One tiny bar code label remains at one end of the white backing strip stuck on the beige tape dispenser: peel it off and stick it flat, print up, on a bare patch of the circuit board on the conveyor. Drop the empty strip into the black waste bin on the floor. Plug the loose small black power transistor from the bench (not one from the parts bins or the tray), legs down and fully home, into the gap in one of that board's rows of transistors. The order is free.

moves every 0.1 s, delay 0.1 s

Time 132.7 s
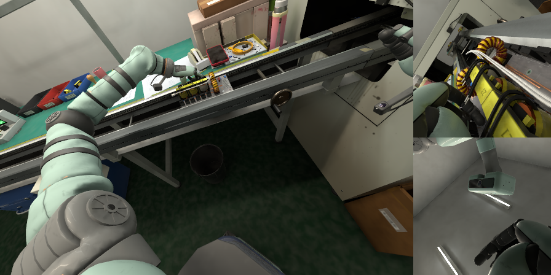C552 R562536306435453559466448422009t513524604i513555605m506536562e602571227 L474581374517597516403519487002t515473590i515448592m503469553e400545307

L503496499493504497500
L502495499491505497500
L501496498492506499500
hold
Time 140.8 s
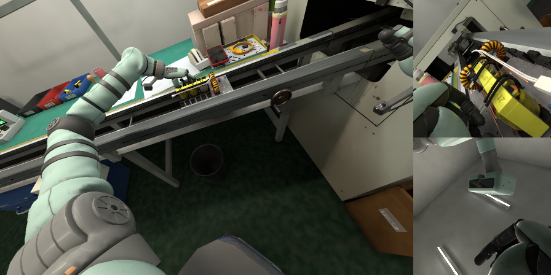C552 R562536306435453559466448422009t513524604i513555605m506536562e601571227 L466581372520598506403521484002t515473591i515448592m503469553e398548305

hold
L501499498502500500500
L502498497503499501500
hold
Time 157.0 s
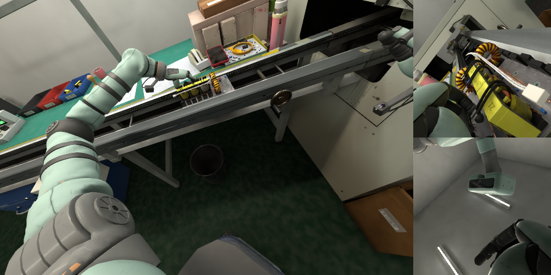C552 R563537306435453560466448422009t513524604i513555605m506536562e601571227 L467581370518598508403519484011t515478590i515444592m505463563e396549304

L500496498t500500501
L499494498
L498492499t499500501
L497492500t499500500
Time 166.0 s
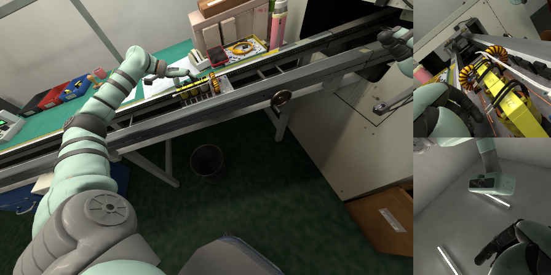C552 R563537306435453560466448422009t513524604i513555605m506536562e601571227 L467581371521597487404519480011t515477591i515444592m505464563e403552309

L500494498m500500499
L500492498e505506504
Lt500499500
hold
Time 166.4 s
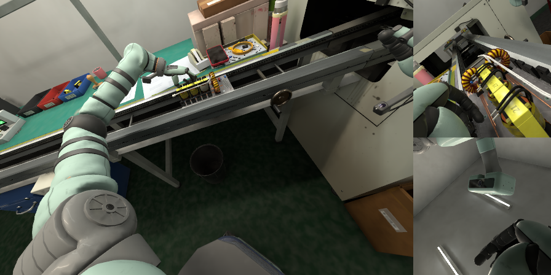C552 R562536306435453559466448422009t513524604i513555605m506536562e601571226 L467579370522597487404519480012t514478591i515444592m505463562e403552309

L499498498t500499499m500500501
hold
hold
hold
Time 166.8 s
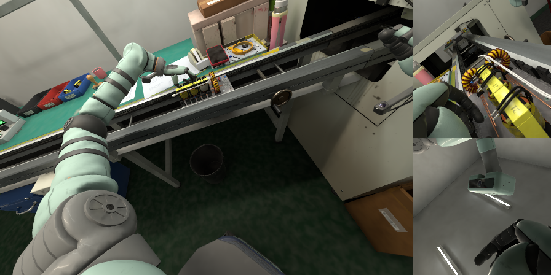C552 R562536306435453559466448422009t513524604i513555605m506536562e602571226 L466579370522597487404519480011t514477590i515444592m505464563e403552309

hold
hold
L501498498505500501500
L502499497511500502500
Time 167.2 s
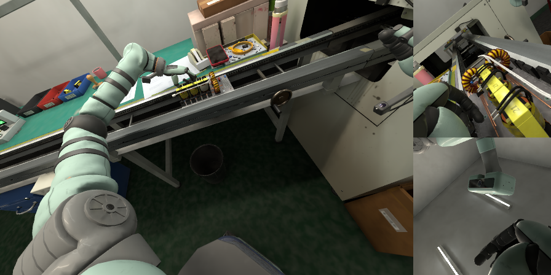C552 R562536306435453559466448422009t513524604i513555605m506536562e601571226 L466579371521597490404519480011t514477590i515444592m505464563e402552308

L503500496514500502500
L502500497514500502500
L502500497513500502500
L503500497512500502500
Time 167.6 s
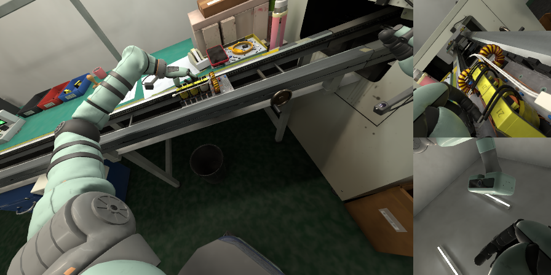C552 R562536306435453559466448422009t513524604i513555605m506536562e601571227 L468580371518598510403519484011t514477590i515444592m505464563e397552305

L501500498508500502500
hold
L498499498
hold
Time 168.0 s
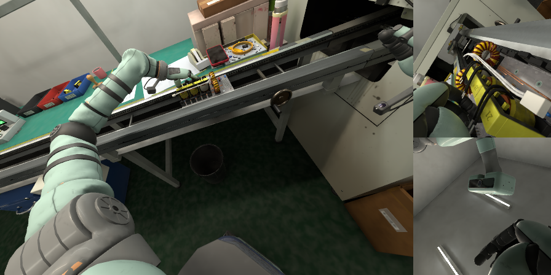C552 R562536306435453559466448422009t513524604i513555605m506536562e601571227 L468580371516597517403519486011t514477590i515444592m505464563e396552303

L498498497
L497498497
L497498498
L498498498
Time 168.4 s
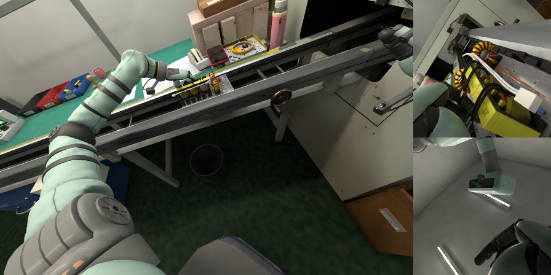C552 R562536306435453559466448422009t513524604i513555605m506536562e601571227 L467581371516597517403519486011t514477590i515444592m505464563e395552303

L498498498
L497498498
L497498497
L498498497
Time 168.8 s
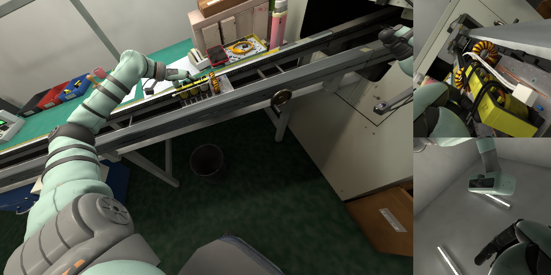C552 R562536306435453559466448422009t513524604i513555605m506536562e601571226 L466581370516597517403518486011t514477590i515444592m505464563e395552302

L498498498
L498498498
L498498498
hold
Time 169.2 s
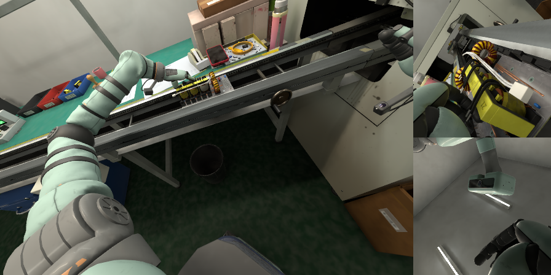C552 R562536306435453559466448422009t513524604i513555605m506536562e601571227 L465581370516597517403519486011t514477590i515444592m505464563e395552302

hold
hold
hold
L500499498496500499500
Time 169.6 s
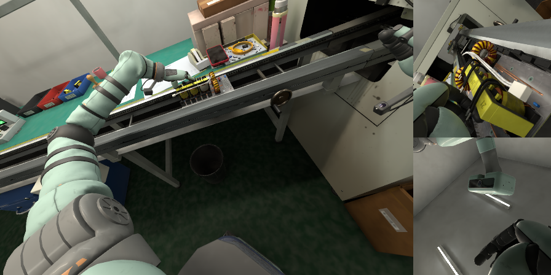C552 R562536306435453559466448422009t513524604i513555605m506536562e601571227 L465581370516597517403519486011t514477590i515444592m505464563e394552302

L500500499492500498500
L500501500489500498500
L500501500486500498500
L499501500484500497500
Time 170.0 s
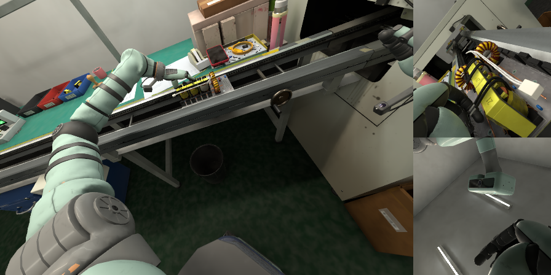C552 R562536306435453560466448422009t513524604i513555605m506536562e601571227 L465581370519598501403519483011t514477590i515444592m505464563e398552306

L499502500485500497500t501501501
L500502499491500498500
Lt501502502
L500502499500500500500
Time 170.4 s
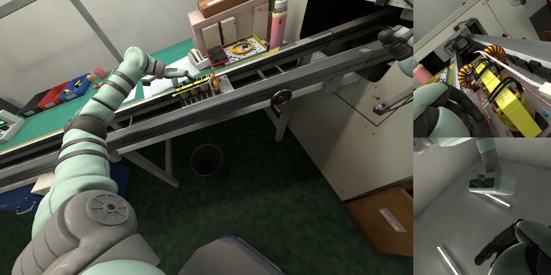C552 R562537306435453560466448422009t513524604i513555605m506536562e601571227 L465581370522597487404519480010t514476589i515444592m505464563e402553309

hold
hold
Lt501503503
hold
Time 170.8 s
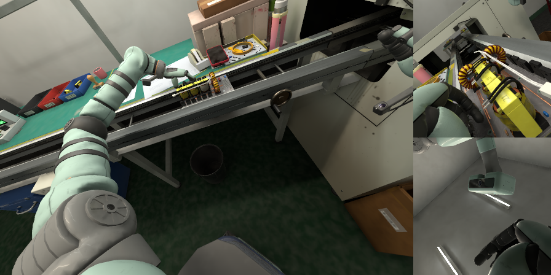C552 R562537306435453560466448422009t513524604i513555605m506536562e601571227 L465581371521597487404519480010t514476590i515444592m505464563e402553309

L500502498
Lm500500499
hold
Lt501504503
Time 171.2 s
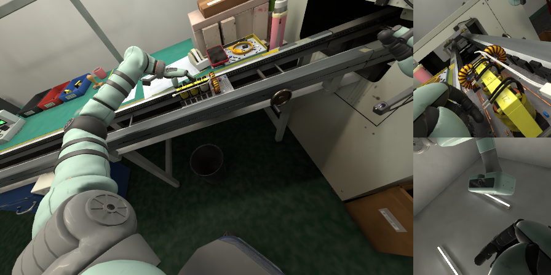C552 R562537306435453559466448422009t513524604i513555605m506536562e601571227 L465581370521597487404519480010t514476590i515444592m505464562e402553309

hold
hold
hold
Lt500505502
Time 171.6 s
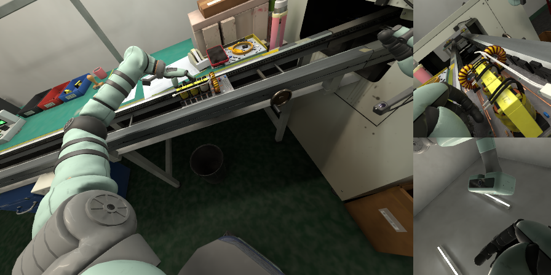C552 R562536306435453559466448422009t513524604i513555605m506536562e601571227 L465581370521597487404519480010t515477591i515444592m505464562e402553309

Lm501500501
hold
L498502498m500499501
L497502498
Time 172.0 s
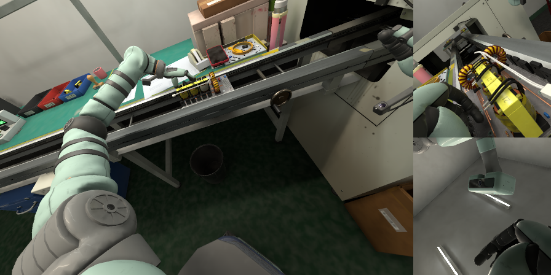C552 R562536306435453559466448422009t513524604i513555605m506536562e601571227 L465581370521597487404519480011t514477590i515444592m506464563e402553309

L497502498
L497502498
hold
Lt500506503m500501499
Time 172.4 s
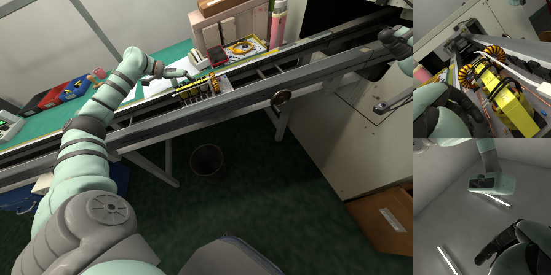C552 R562536306435453559466448422009t513524604i513555605m506536562e601571227 L464581370521597487404519480011t515477590i515444592m505463563e401552308

hold
hold
hold
hold
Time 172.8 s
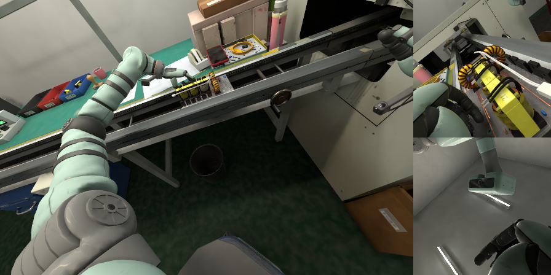C552 R562536306435453559466448422009t513524604i513555605m506536562e601571227 L464581370521597487404519480011t515477591i515444592m505463562e401552308

L498501498505500501500t499506502
L498499497510500502500
L498498496512500502500
L498498497513500502500
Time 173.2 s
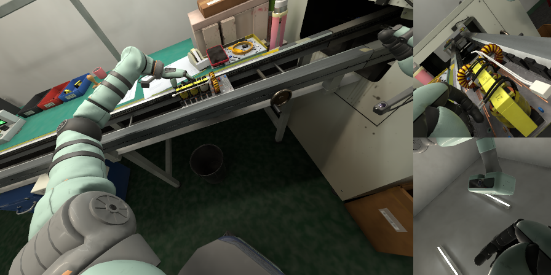C552 R562536306435453559466448422009t513524604i513555605m506536562e601571227 L464581370519598496403518482013t514479591i515444592m505464562e399551306

L498499497513500502500t500502500
L497499497511500501500
L497499498507500501500t500500499
L497499499t500499499
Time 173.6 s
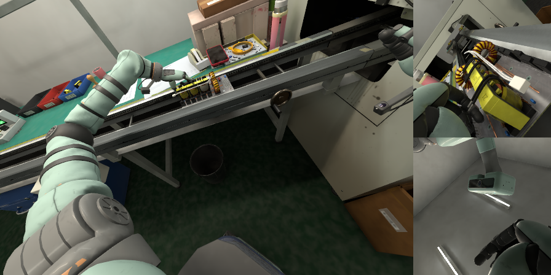C552 R562536306435453559466448422009t513524604i513555605m506536562e601571227 L463581370517598513403518485015t514481591i515444592m505464562e394551302

L497498499501500500500t500499499
L498498499502500500500t500499499e500499500
L499498499t500498500
hold
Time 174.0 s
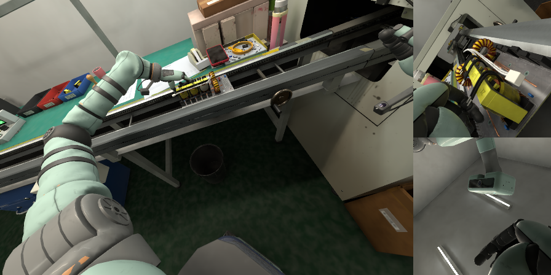C552 R562536306435453559466448422009t513524604i513555605m506536562e602571226 L462581370516597515403519486013t514479590i515444592m505464562e394550301

hold
Lt500499500
hold
hold
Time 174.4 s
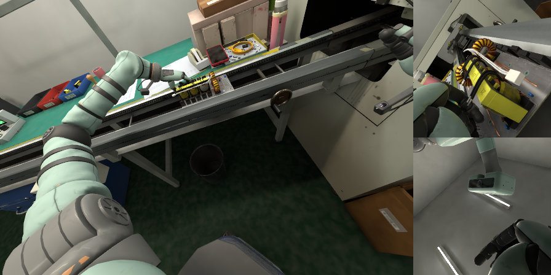C552 R562536306435453559466448422009t513524604i513555605m506536562e602571226 L462581371516597515403519486012t514478590i515444592m505464562e394550301

hold
hold
L499498499502500500500
L499498499504500500500
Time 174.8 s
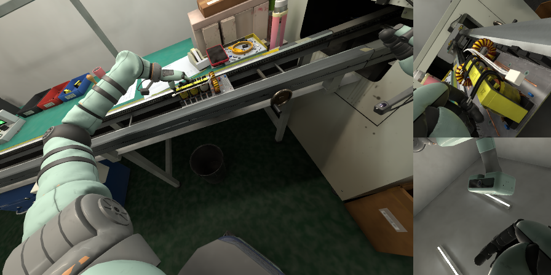C552 R562536306435453559466448422009t513524604i513555605m506536562e601571226 L462580371516597516403519486011t514478590i515444592m505464562e393551301

L499499499505500501500
L499498500505500501500
L500498500505500501500
L500498499504500501500
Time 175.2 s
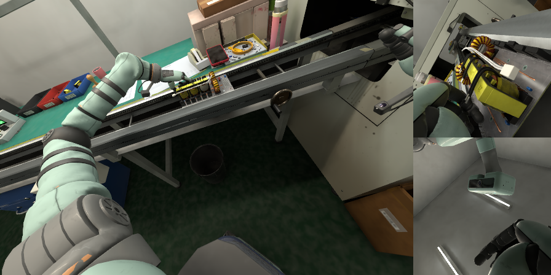C552 R562536306435453559466448422009t513524604i513555605m506536562e602571226 L462581372515596523403519487012t514478590i515444592m505464562e393552300

hold
hold
hold
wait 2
L500498497497500499500t500499500
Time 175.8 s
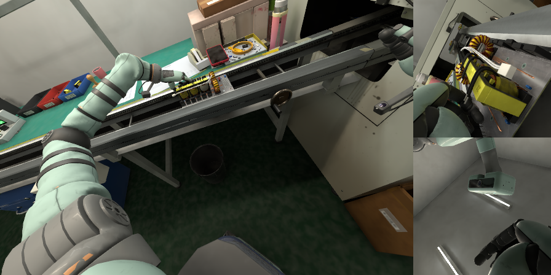C552 R562536306435453559466448422009t513524604i513555605m506536562e601571227 L461581372515596525402518487011t514478590i515444592m505464562e392552300

L500498495493500499500
L501497495492500499500
L502496496493500498500
L503496497495500499500
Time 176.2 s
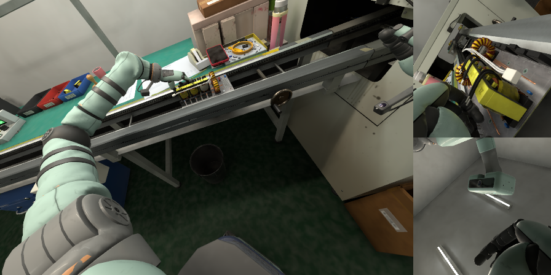C552 R562536306435453559466448422009t513524604i513555605m506536562e602571227 L462580371516597517403518486011t514477590i515444592m505464562e393551301

L504496497497500500500
L504496497
L505496498
L505497499
